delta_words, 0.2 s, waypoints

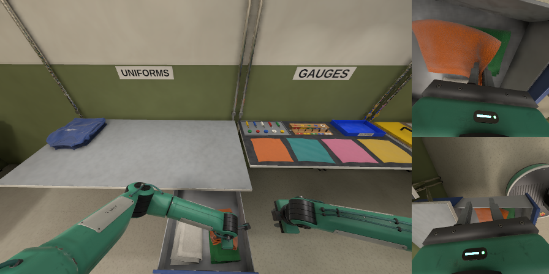R 311 675 235, 1 97 25, -2 25 -97, 41. L 92 839 195, 0 100 0, -2 0 -100, 9. Base. Head 0 40. Camera 1563, 0 64 77, 100 0 0

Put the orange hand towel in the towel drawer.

R right 0 L down 11 near 10 tipaway 0 close 4
